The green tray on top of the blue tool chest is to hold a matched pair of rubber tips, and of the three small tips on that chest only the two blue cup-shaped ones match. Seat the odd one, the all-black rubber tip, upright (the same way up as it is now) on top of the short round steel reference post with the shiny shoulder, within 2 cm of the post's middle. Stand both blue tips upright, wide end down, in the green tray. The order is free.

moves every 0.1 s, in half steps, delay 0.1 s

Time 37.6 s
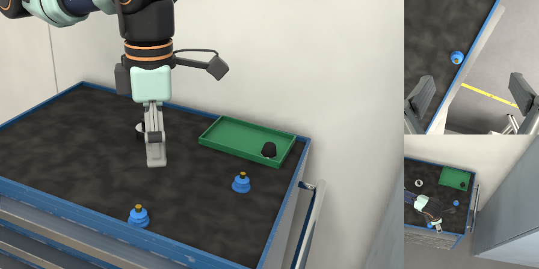C531 R489580376507600495513494401096e429537430

hold
B505502500
B515507500
B525513500
B527514500
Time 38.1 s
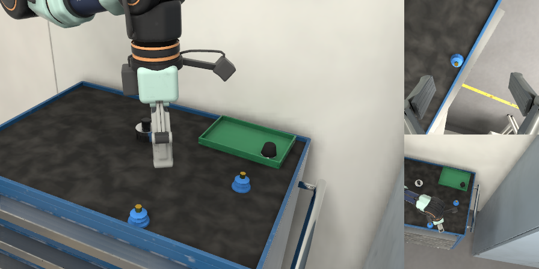C531 R492580376507600495513494401096e431537430

B518510500
hold
hold
hold
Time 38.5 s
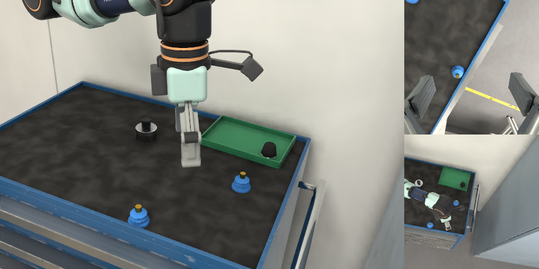C531 R500580377507600495513494401096e440536431

hold
hold
R497504501501502498460
R481522507501510494500
R465542512501518485500
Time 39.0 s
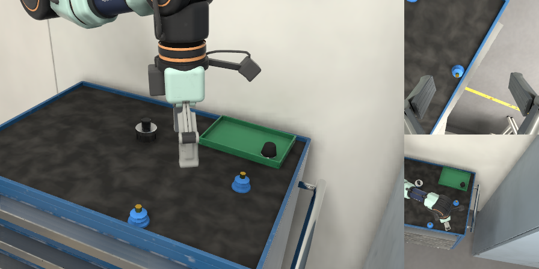C531 R499580377507600495512494401096e439537431

R457554515500524480500
R457554515500526476500
R458552513500528476500
R457550515500530476500
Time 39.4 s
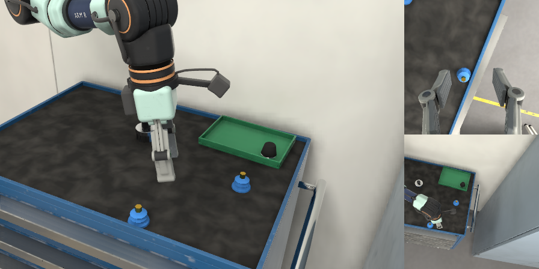C531 R492590380519598494496494400056e428542438

R461548512500530476500
R457552515500528476500
R457554515500526478500
R460548514498522481500
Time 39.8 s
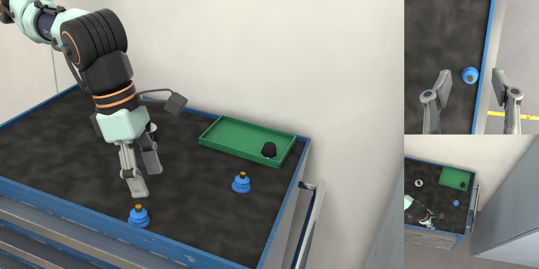C531 R483601383534593489474498403056e416545450

R474530508499514488500
hold
R501500498498502499500
hold
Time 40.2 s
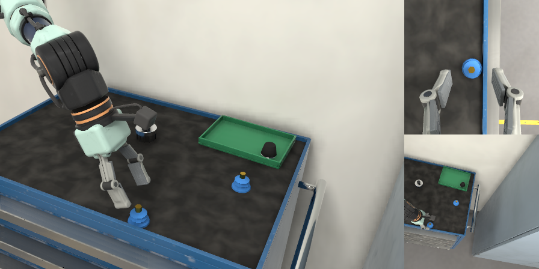C531 R478607385541590485464501407056e411545456

hold
R508522497
R512542497
R513544495499498502500
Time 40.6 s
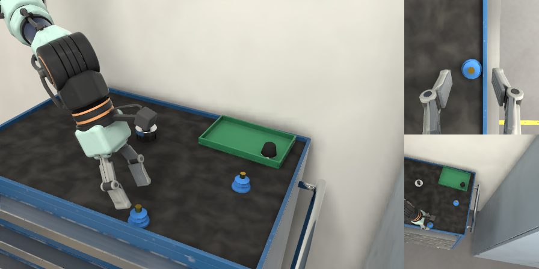C531 R478609385541590484463500407056e411545456

R508536497
R505522498500500500500
R502512501500500500464
R500502500500500500500
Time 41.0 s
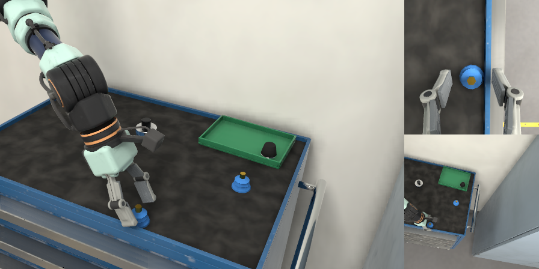C531 R480617384540590484464500407056e413545453

R500498500
hold
hold
hold
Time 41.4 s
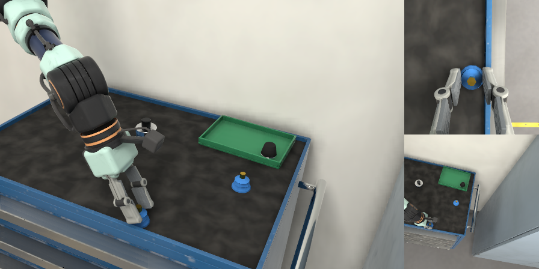C531 R480617384540590484464500407026e413545453

hold
R500500500500500500493
hold
hold
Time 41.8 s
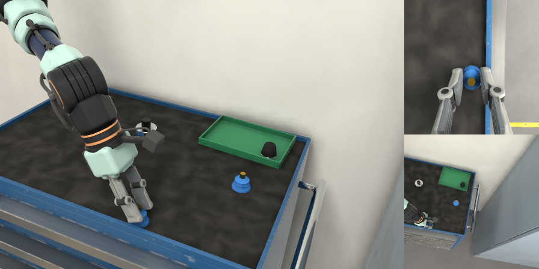C531 R480617384540590484464500407024e413545453

R502468505
R507440512500498500500
R523436540500490500500
R540450565500482500500
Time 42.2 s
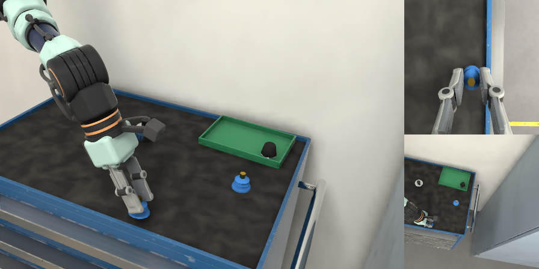C531 R481610385540590484464499407022e412545455

R551470588502478501500
R557490595503474499507
R560500602503472499500
R559504601503474499500
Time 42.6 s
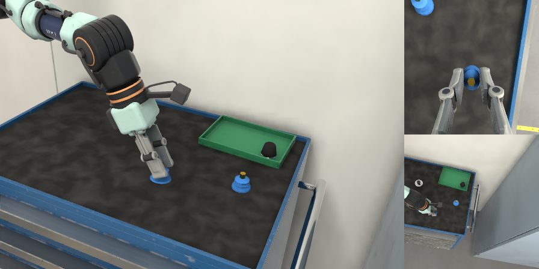C531 R490604401541591490478499402022e409545458

R558504598503474499500
R558504598504474497500
R559504601502474496500
R557504600501476498500
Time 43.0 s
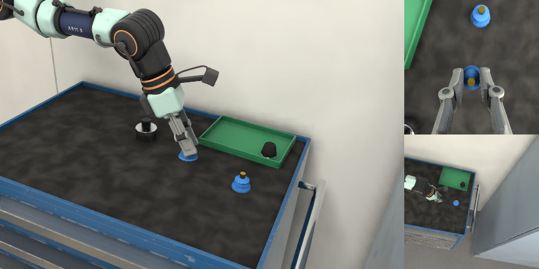C531 R503605421542591498496499400022e410545457

R559504601503476499500
R558504598503476499500
R558508598503478499500
R554512592502480501500
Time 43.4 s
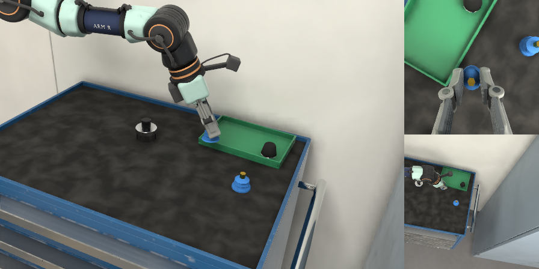C531 R514606441543590505513499401022e415545455

R545516577502484501500
R534518560503488499500
R518512533501492498500
hold
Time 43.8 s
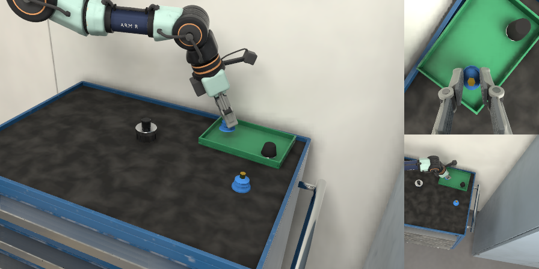C531 R524609458541590510524500403022e424544455

hold
hold
R508514502
R514526502
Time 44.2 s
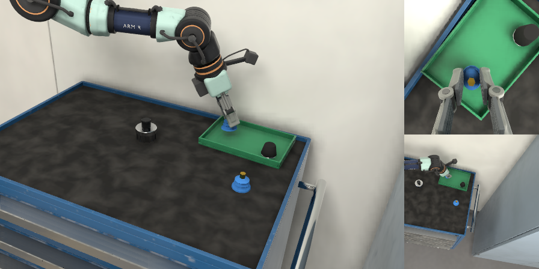C531 R524609459542590511526500403022e425544456

R514526504
R505522503
R502514501
R500508500500500500533
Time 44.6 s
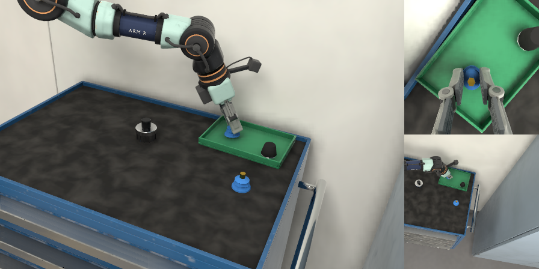C531 R527615460542590511526500403022e428543456

hold
hold
hold
hold
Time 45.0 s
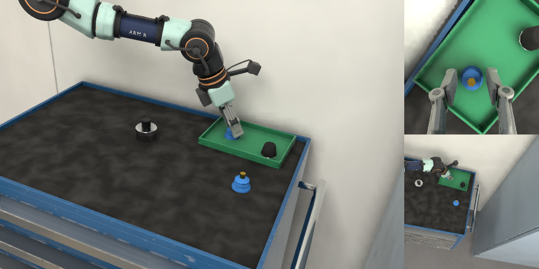C531 R527616460542590511526500403047e429543456

hold
hold
hold
R500474496500500500494
R504452486500498500500
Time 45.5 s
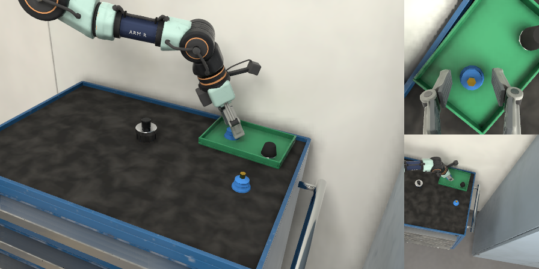C531 R527615460542590511526500403055e429543456

R525450465502496501500
R548464445502494501500
R564480435500494500500
R562496434499494502500
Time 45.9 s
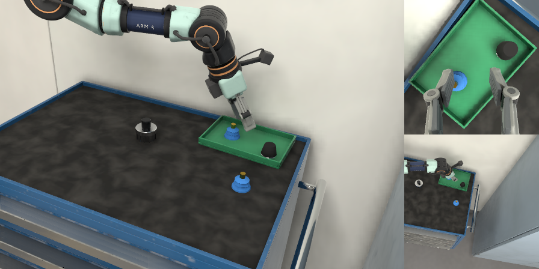C531 R533606452541590513529501404049e432543454

R557502441499494502500
R546504453
R526502473
hold
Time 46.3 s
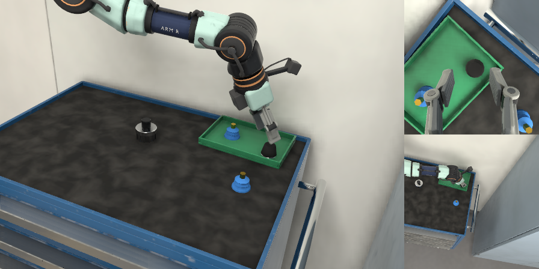C531 R544607441540591514532501405049e447537448

hold
hold
R505522504
R510540507
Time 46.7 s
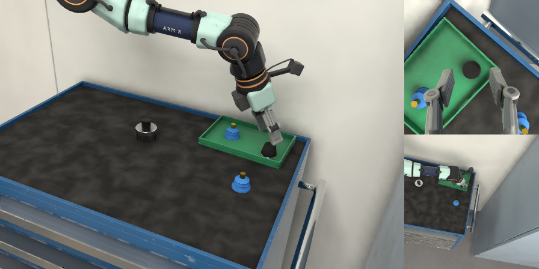C531 R545607440540591514532500405049e448537448

R512542508498500499500
R509532504
R504522502
R502510501500500500474
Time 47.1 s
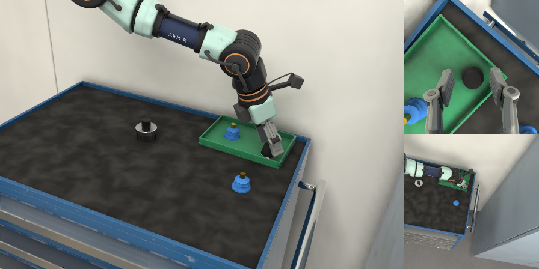C531 R547615441540591513532500405050e453534448

hold
R500498500
hold
hold
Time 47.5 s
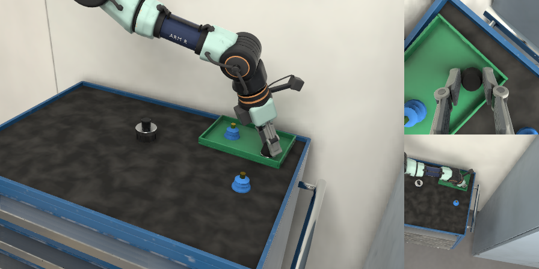C531 R547616441540591513532500405030e454534447

hold
R497468501500500500491
R488438503
R457430506500502500500
R428442512
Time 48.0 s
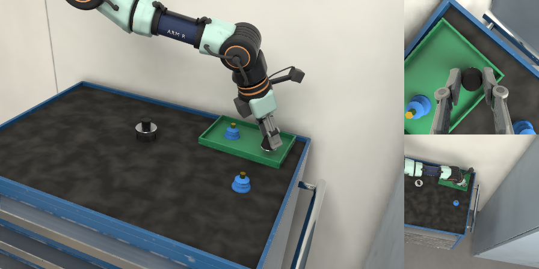C531 R546609441540591513532500405030e450536448

R401460517
R396476519502502501500
R391486519
R389490518
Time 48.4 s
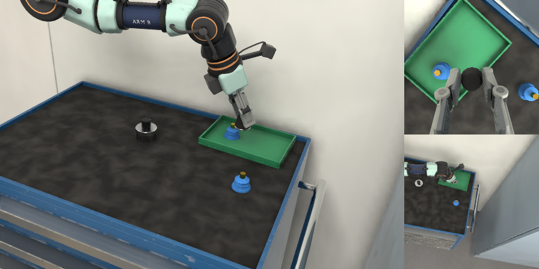C531 R528600445541590512530499405030e429543452

R387492519
R387490519500502500500
R389490520
R389492520
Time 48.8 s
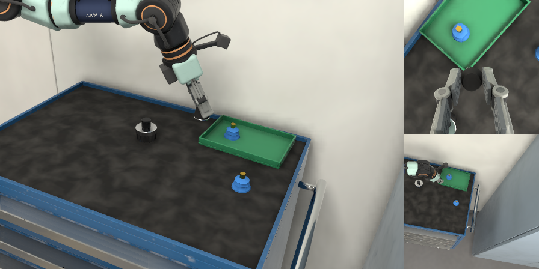C531 R505598448541590512529500404030e406545457

R392498518
R397504516
R414510514499498502500
R432514512
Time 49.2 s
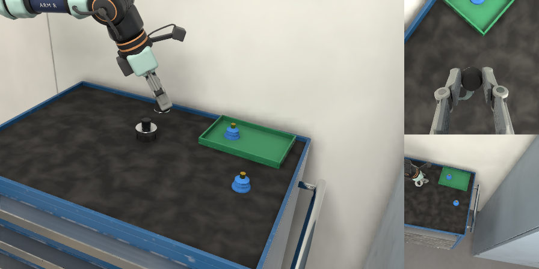C531 R482597452541590512529500404030e384541462

R463512507500498500500
hold
R500500500
hold
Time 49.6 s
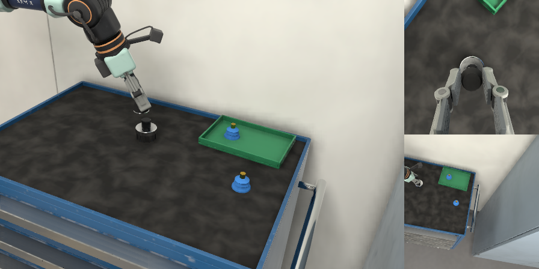C531 R473599454541591512530500405030e376537465

R502502501
R510512502
R515524505
R514526504
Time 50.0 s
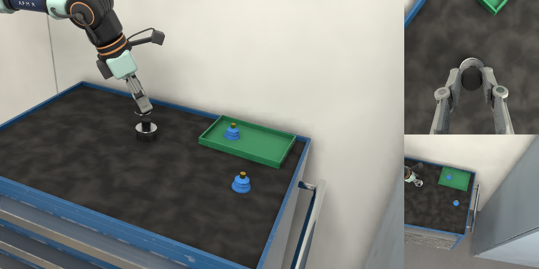C531 R474601454540591512530499405030e376538464

R505522503
R502514501
R500508500500500500520
hold
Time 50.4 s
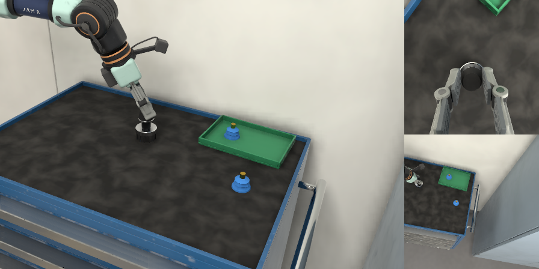C531 R476605455540591512530500405030e378539463

hold
hold
hold
hold
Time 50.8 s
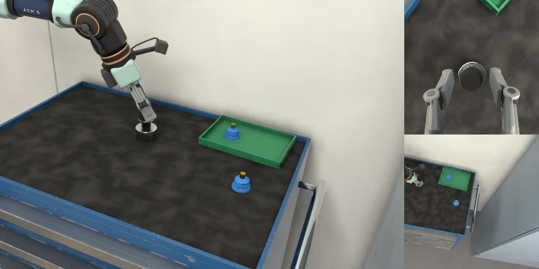C531 R476605455540591512530500405050e379539463

R505472494500502500506
R512448484500506500500
R539454461501512498500
R565480442501516498500
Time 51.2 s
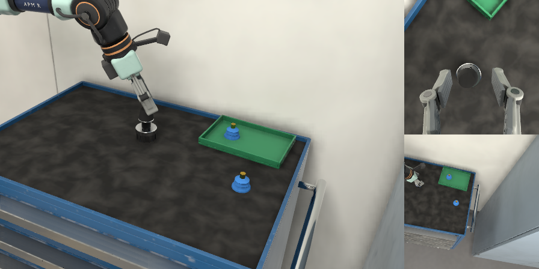C531 R477598452541591511527500404056e379539464

R582502430501518498500
R583516428500516500500
R585522427501512498500
R584522429499510497500
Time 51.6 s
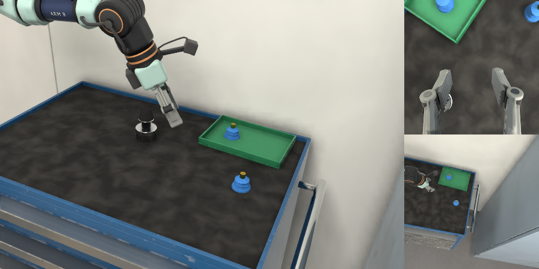C531 R494599438543590508516501401056e395544462

R583524428499508497500
R584524429499508497500
R584522431499506497500
R576520437499506497500
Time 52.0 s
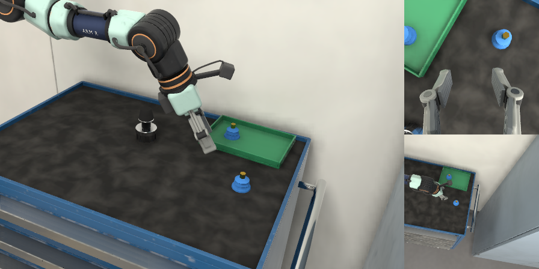C531 R512605423545589506511501401056e415545454

R568518441
R556516451498504499500
R533508473
R511502492
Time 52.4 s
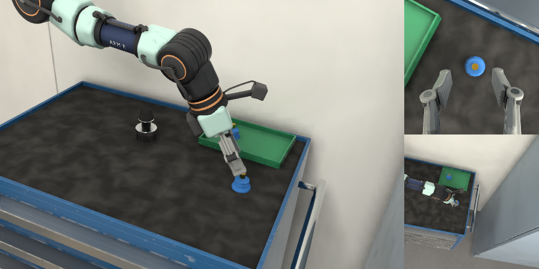C531 R525608412546589504508501400056e431542446

hold
R500500500
R500504500
R506522501
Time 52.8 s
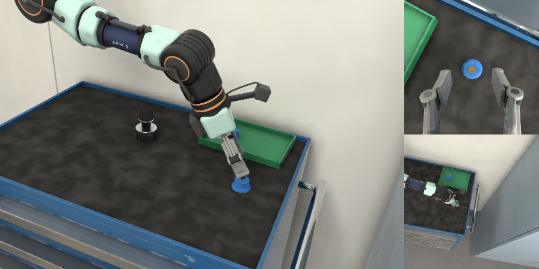C531 R525608412546589504507500400056e432542445

R515538501
R515540501499500497500
R511534501
R504522502
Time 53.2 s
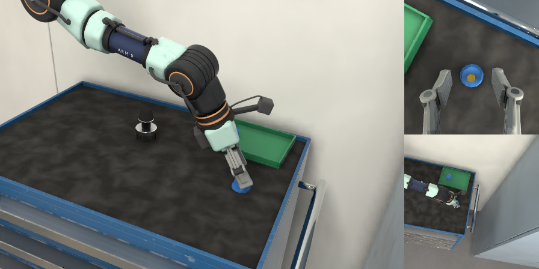C531 R528615412547588504507500400056e436541443

R502512501500500500464
R500504500
R500498500
R500496500
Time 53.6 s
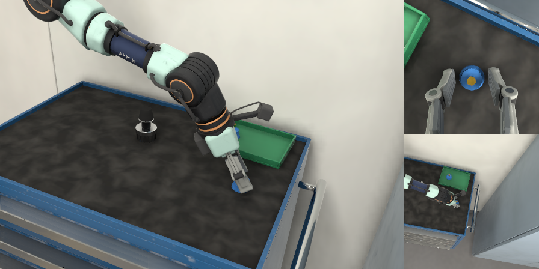C531 R528617412547588504507500400041e437540443

hold
hold
hold
hold
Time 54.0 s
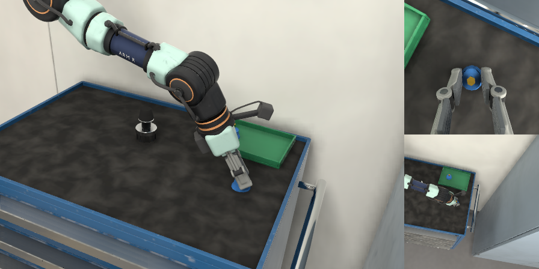C531 R528617412547588504507500400026e437540443

R500500500500500500492
R500500500500500500504
hold
R500500500500500500504
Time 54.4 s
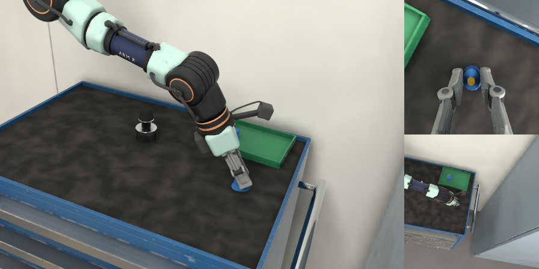C531 R528617412547588504507500400024e437540443

R502494501
R502468505
R505442513
R514440544
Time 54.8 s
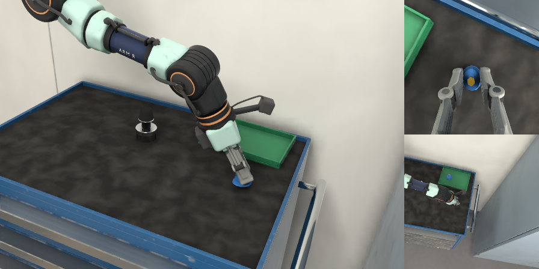C531 R528613412547588503507500400023e436541443

R530456576500496500500
R537480599500492500500
R539498605500490500500
R537510604502490501500
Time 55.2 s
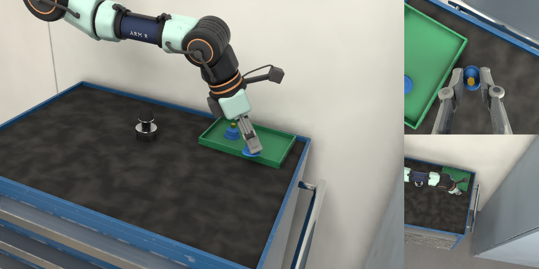C531 R534605428546588504511499401023e435542448

R535514599502490501500
R530520581503492499500
R523522559501494498500
R511516532501496498500
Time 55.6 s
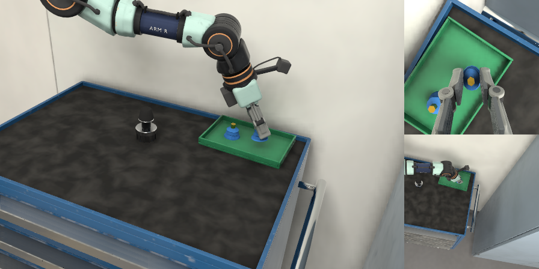C531 R541609447546589507517500401023e440540452

hold
hold
R500500500
R502502501
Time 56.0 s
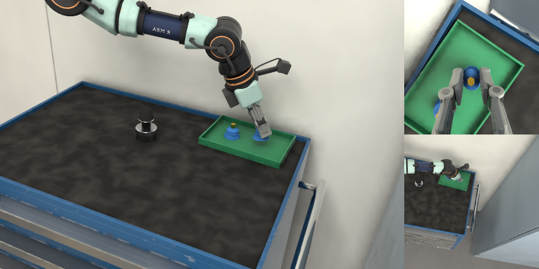C531 R542610450546588508518500402023e442540453

R507512503
R514524504
R514526504
R508522502
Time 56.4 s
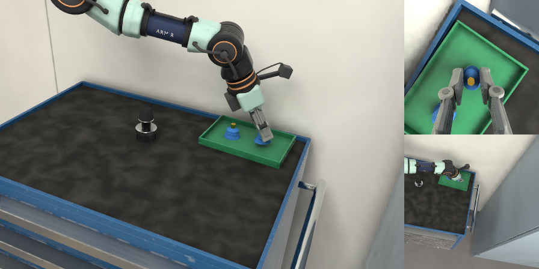C531 R544614450546588508518500402023e444539453

R502514501
R501506498500500500533
R500502500
R498502499
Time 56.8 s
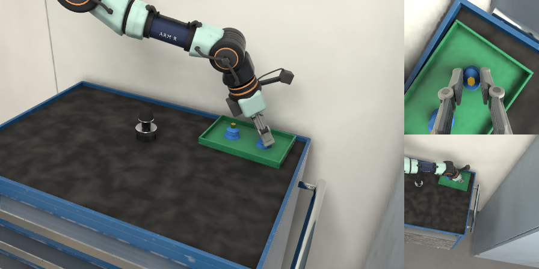C531 R545616450546588508518500402026e447538453

hold
hold
hold
hold
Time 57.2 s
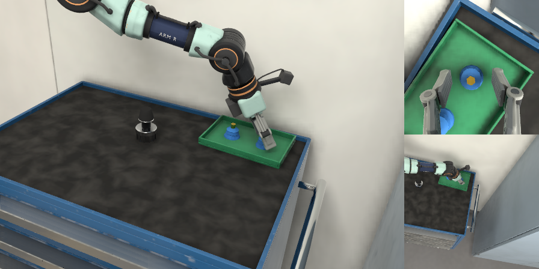C531 R545616450546588508518500402056e447538453

hold
R496474500
R487446498500500500540
R476428495
R466420493
